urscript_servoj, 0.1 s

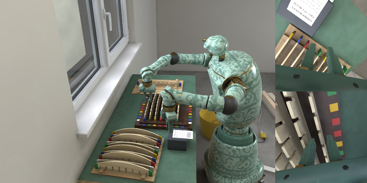R joints 117 4 -103 57 -106 102 -60, 639 -25 93, -1 1 -100, 98 -19 -1, 25. L joints 138 67 -113 91 141 -118 73, 535 438 165, -1 1 -100, -20 98 1, 25. Torso joints 164. Base. Camera 654 1621 1001, 3 -89 -45, -100 0 -6
servoj([2.0357, 0.0619, -1.8059, 0.9871, -1.8563, 1.7748, -1.0419]) # right
rq_move(197) # right
servoj([2.4028, 1.1695, -1.9698, 1.5900, 2.4579, -2.0562, 1.2828]) # left
rq_move(197) # left
set_torso([0.164])
set_base([0.000, 0.000, 0.0000])

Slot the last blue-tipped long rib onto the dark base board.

servoj([2.1165, 0.0882, -1.8033, 1.0108, -1.8311, 1.8447, -1.0816]) # right
servoj([2.4031, 1.1689, -1.9700, 1.5909, 2.4579, -2.0563, 1.2841]) # left
